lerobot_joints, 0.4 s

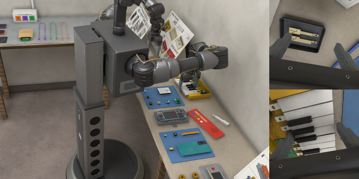R joints 99 13 -111 99 -64 5 95, 512 -72 34, 3 10 -99, -99 16 -1, 94. L joints 119 38 -118 126 -69 13 0, 436 264 130, 0 0 -100, 10 -99 0, 94. Torso joints 684. Base. Camera -507 -1200 1071, 40 70 -60, 90 -44 8
{"right_j1.pos": 98.8, "right_j2.pos": 12.7, "right_j3.pos": -111.1, "right_j4.pos": 98.8, "right_j5.pos": -63.7, "right_j6.pos": 4.5, "right_j7.pos": 95.0, "right_grip.pos": 86, "left_j1.pos": 119.2, "left_j2.pos": 38.4, "left_j3.pos": -118.3, "left_j4.pos": 126.2, "left_j5.pos": -69.3, "left_j6.pos": 12.9, "left_j7.pos": 0.5, "left_grip.pos": 86, "t1.pos": 683.9, "forward.pos": 0.0, "left.pos": 0.0, "turn_left.pos": 0.0}

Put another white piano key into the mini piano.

{"right_j1.pos": 101.5, "right_j2.pos": 12.2, "right_j3.pos": -109.6, "right_j4.pos": 100.1, "right_j5.pos": -65.7, "right_j6.pos": 7.2, "right_j7.pos": 94.5, "right_grip.pos": 49, "left_j1.pos": 119.2, "left_j2.pos": 38.5, "left_j3.pos": -118.3, "left_j4.pos": 126.3, "left_j5.pos": -69.3, "left_j6.pos": 12.9, "left_j7.pos": 0.5, "left_grip.pos": 86, "t1.pos": 683.9, "forward.pos": 0.0, "left.pos": 0.0, "turn_left.pos": 0.0}
